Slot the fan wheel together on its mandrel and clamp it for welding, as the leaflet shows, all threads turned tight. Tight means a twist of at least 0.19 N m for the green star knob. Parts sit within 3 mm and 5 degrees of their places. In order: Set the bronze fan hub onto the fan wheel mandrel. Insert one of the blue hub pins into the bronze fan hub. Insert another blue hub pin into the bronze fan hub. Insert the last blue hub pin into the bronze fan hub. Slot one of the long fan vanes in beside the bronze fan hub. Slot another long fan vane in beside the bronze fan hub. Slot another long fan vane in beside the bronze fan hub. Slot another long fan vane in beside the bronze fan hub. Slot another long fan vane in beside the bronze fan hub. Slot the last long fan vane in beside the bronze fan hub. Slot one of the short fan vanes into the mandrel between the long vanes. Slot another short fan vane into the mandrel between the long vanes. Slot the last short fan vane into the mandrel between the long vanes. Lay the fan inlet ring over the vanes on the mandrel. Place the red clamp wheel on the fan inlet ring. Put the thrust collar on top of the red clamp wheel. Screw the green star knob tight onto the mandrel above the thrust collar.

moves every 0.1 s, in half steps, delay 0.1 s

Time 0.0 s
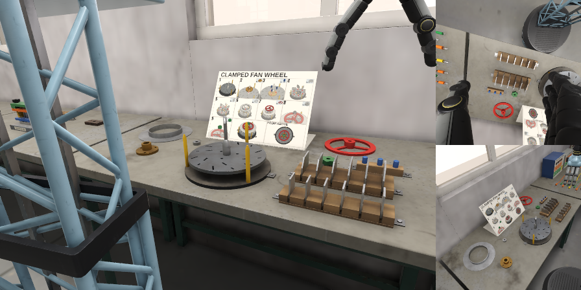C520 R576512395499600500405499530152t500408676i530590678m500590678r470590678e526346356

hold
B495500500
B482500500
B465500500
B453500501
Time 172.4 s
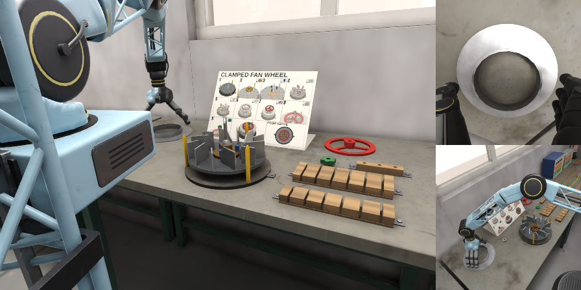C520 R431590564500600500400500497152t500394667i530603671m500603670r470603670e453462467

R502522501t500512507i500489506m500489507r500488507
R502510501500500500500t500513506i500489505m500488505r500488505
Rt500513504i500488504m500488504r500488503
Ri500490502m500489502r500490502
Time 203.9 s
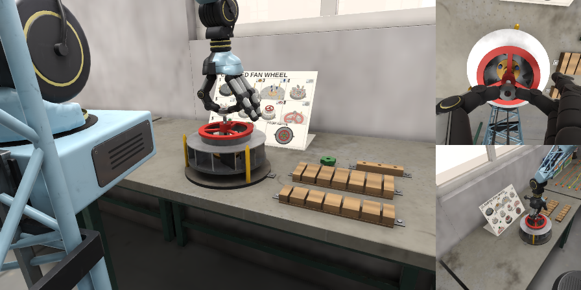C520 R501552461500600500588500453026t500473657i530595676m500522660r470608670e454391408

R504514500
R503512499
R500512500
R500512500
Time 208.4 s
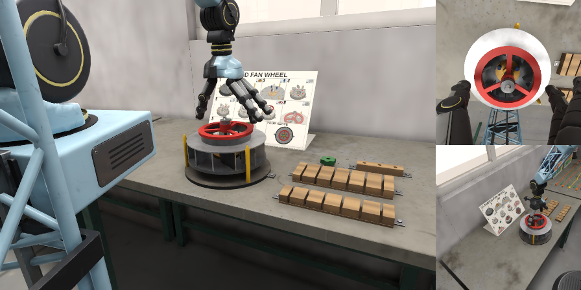C520 R501554461500600500589500454152t500408676i530624657m500590678r470620661e455392409

R528496489500474500500t500508499m500491500
R541494485500448500500t500510500m500490500
R551494484500422500500t500511500m500489500
R558496485500408500500t500509500m500490500
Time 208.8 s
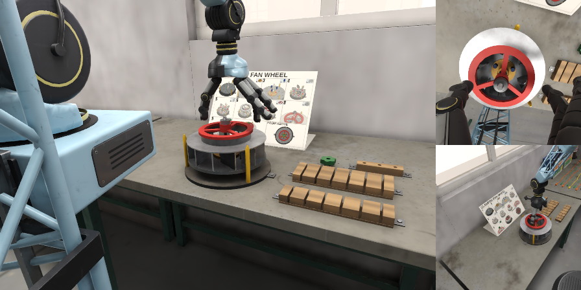C520 R507553458500600500598500479139t500417676i530624657m500579678r470620661e462391406

R562498486500406500500t500508500m500489500
R565502488498408499500t500506500m500489500
R574508493499410497500t500506500m500488500
R582516495500412500500t500507500m500488500
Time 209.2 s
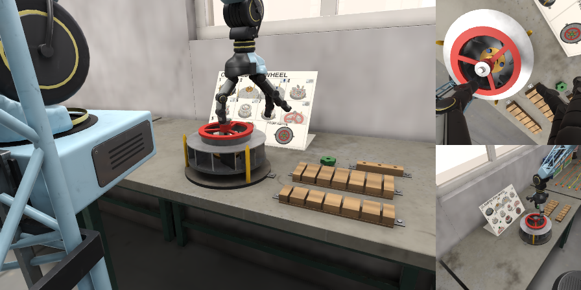C520 R520553456500600500590500544117t500426676i530624657m500566678r470620661e474393402

R589526499500412500500t500508500m500488500
R593534500500412500500t500508500m500488500
R591542500501410498500t500508500m500488500
R591546500501408498500t500509500m500489500
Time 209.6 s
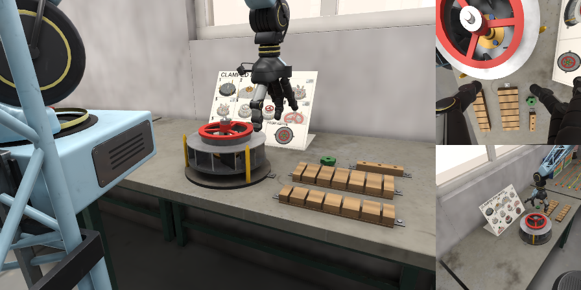C520 R539559456499600499546501589095t500434676i530624657m500552678r470620661e492401400

R592552501501406498500t500509500m500495500
R594556502501404498500t500510500m500496500
R597556502501404498500t500510500
R598554500501406498500t500509500m500498500
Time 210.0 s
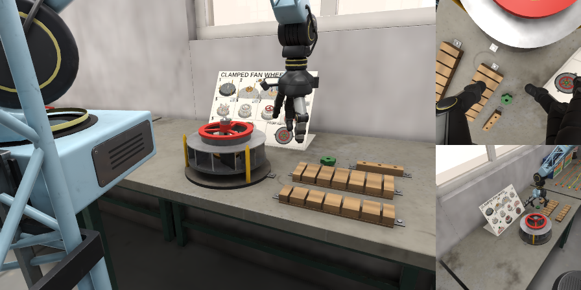C520 R557570456500600500480500598078t500444676i530624657m500545678r470620661e513415396

R595552501501408498500t500509500
R592554501501408498500t500501499i500499501m500495499r500504497
R573548502501426498500t500503499i500495504m500491499r500501499
R544540501501454498500i500501500m500500501r500504496
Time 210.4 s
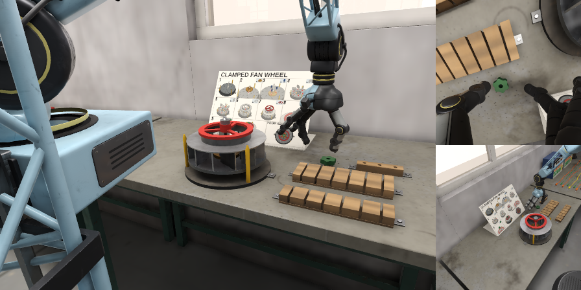C520 R577581456499600500424500565067t500451676i530624657m500542678r470622660e530431390

R518524501501478498500i500501499m500501500
R504512500t500503500i500503498m500505500
hold
Rm500502500
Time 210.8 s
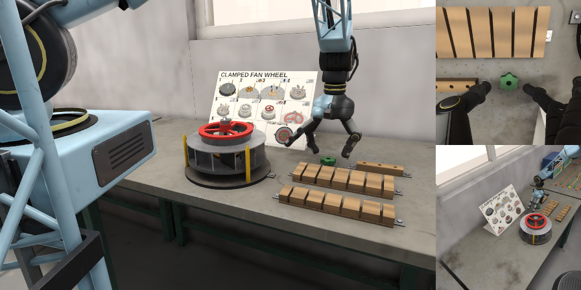C520 R581585456500600500415500553065t500453676i530625657m500542678r470624657e532435390

hold
hold
R498508499t500502500m500498500
R497518501t500505500m500495500e507512500
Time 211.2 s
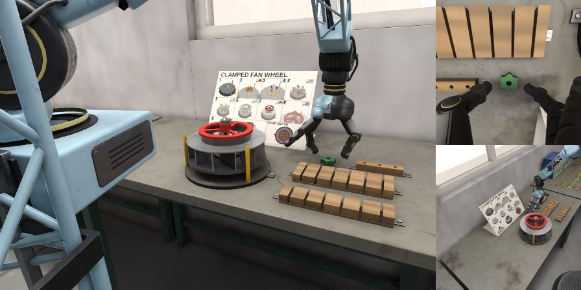C520 R581585456500600500415500553065t500454676i530625657m500543678r470625657e532435390

R497528501
R499530502t500505500m500495500
R497524501t500505500m500495500
R498516499t500505500m500495500
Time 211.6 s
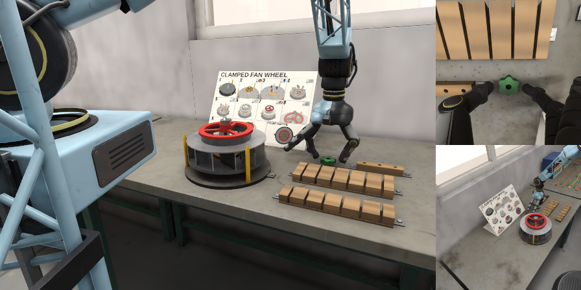C520 R580591457500600500415500553056t500459676i530625657m500538678r470625657e534438391

R499508497t500505500m500495500
R500504500t500505500m500495500
Rt500505500m500495500
Rt500505500m500495500
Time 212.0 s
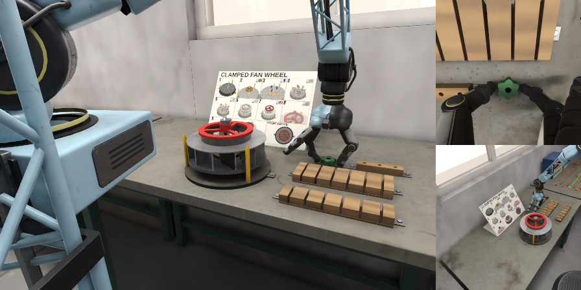C520 R580593456500600500415500553045t500464676i530625657m500532678r470625657e534439392

Rt500502499r500500501
Rt500507498i500497503m500488497r500495504
Rt500513496i500493506m500480493r500493506
Rt500514496i500491508m500478492r500490508
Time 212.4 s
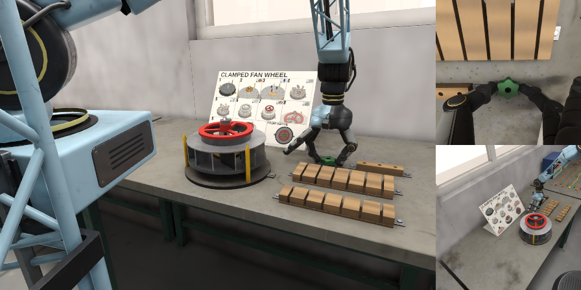C520 R580593456500600500415500553042t500465676i530624658m500531678r470622659e534439391

Rt500515496i500492507m500478493r500492506
Ri500492506r500495503
Rt500515496i500492506r500498501
R500498500i500494504
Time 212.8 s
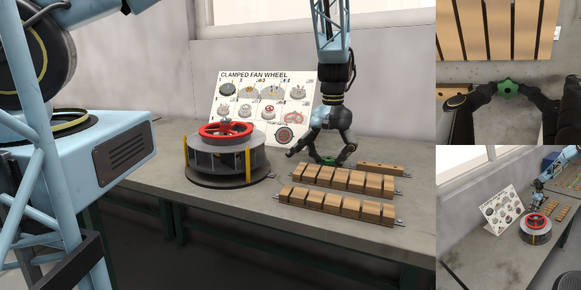C520 R580593456500600500415500553041t500466675i530613666m500530677r470607671e534439392

R500488500i500494504r500503498
R496474500501498498500i500497502
R483454501501486498500i500496502r500504497
R468436502500470500500
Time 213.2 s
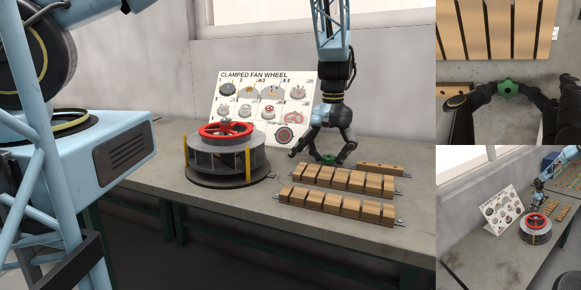C520 R580589456500600500415500552041t500466675i530608670m500530677r470604673e533435390

R449418504500450500500
R436404506500434500500i500496502
R424398506500424500500i500495503
R417402506499420502500
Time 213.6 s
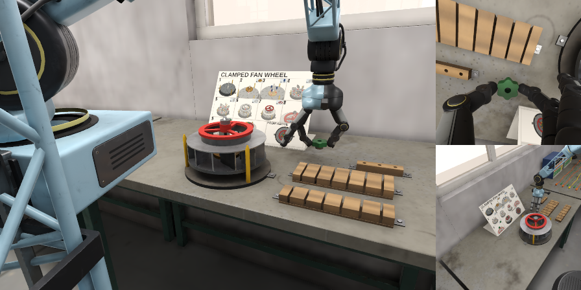C520 R569572457501600501401501517041t500466675i530603673m500530678r470602674e526422382

R408414506499420502500
R396428506499420502500
R386444507499418502500
R380454506499418502500
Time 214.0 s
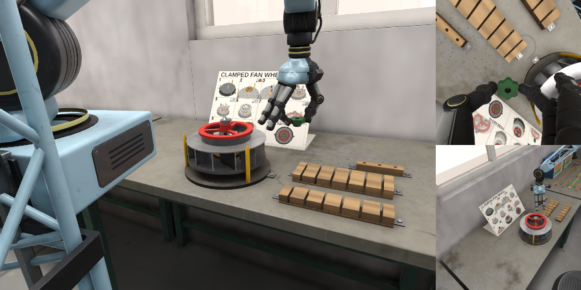C520 R550556459500600501408501461041t500466675i530600675m500530678r470602674e518410374

R378460506499420502500e478472475
R378464506499422502500
R378468506499424502500
R378474506499430502500
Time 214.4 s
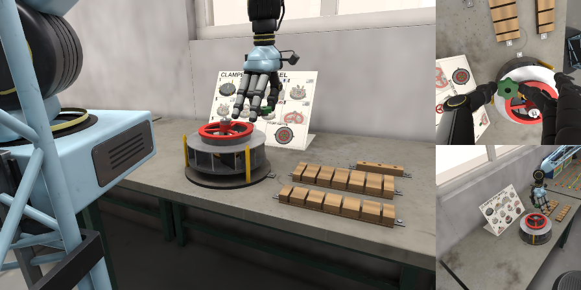C520 R525548460500600501443501418041t500466675i530600675m500530678r470602674e512404370

R386484507499440502500
R404496505499454502500
R436508502498470503500
R467514501501486503500
